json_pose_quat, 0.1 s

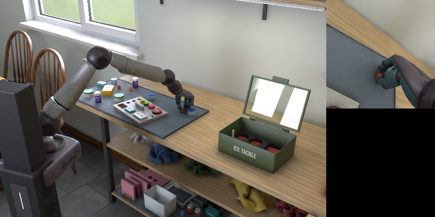R 581 -424 28, 0 0 -100, 86 -50 0, 12, tips 15 32 125, 24 59 126, 6 59 126, -10 40 66, -22 39 59. Base. Camera -1032 -972 879, 83 34 -44, 37 -93 -2
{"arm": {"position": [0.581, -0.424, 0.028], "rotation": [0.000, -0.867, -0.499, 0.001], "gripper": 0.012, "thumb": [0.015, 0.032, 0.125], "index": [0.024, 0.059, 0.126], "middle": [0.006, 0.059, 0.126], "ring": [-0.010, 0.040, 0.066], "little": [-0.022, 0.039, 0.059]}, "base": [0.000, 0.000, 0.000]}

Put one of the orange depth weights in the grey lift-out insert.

{"arm": {"position": [0.581, -0.424, 0.032], "gripper": 0.000, "thumb": [0.016, 0.045, 0.121], "index": [0.023, 0.054, 0.124], "middle": [0.006, 0.054, 0.123], "ring": [-0.010, 0.040, 0.063], "little": [-0.021, 0.040, 0.057]}}
